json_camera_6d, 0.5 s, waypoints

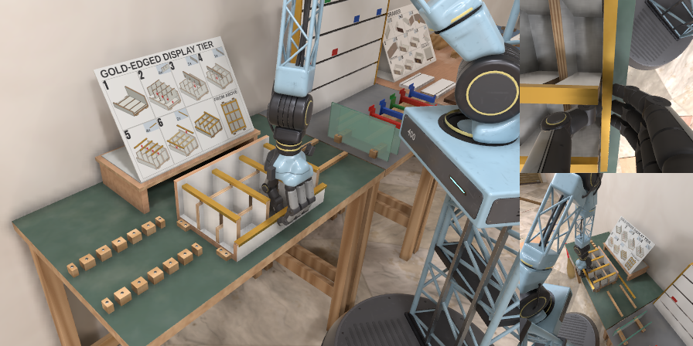R 63 94 1160, -2 84 54, 72 39 -58, 9, tips 0 -17 175, 30 15 178, 0 15 178, -30 16 177. Base. Camera 768, 3 -84 -55
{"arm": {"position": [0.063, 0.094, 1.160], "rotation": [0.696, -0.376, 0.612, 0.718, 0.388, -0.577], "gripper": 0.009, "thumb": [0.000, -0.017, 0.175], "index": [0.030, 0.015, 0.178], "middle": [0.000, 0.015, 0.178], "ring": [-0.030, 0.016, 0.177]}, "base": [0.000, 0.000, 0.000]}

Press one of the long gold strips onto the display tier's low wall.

{"arm": {"position": [0.063, 0.105, 1.167], "rotation": [0.696, -0.376, 0.612, 0.718, 0.390, -0.577], "gripper": 0.000, "thumb": [0.000, 0.021, 0.152], "index": [0.030, -0.007, 0.168], "middle": [0.000, -0.006, 0.168], "ring": [-0.030, -0.005, 0.169]}, "base": [0.000, 0.000, 0.000]}
